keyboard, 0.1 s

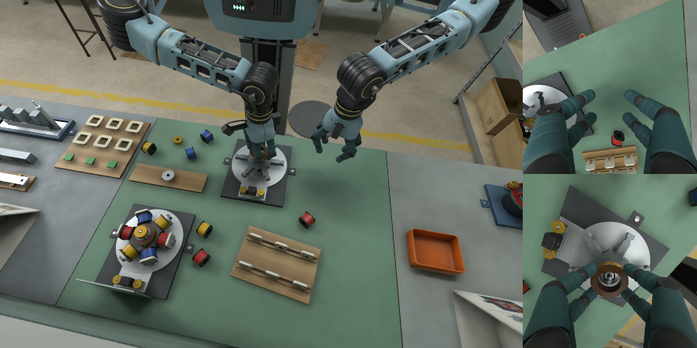R -4 568 429, -1 100 0, -33 0 94, 32, tips 20 -23 130, 19 25 131, -19 22 130, -19 -25 131. L 187 532 409, 0 100 1, 86 0 -52, 38, tips 19 27 131, 19 -27 131, -19 -27 131, -19 27 131. Base. Camera 647, 0 85 53, 100 0 0

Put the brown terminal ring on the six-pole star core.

R> f3 x15
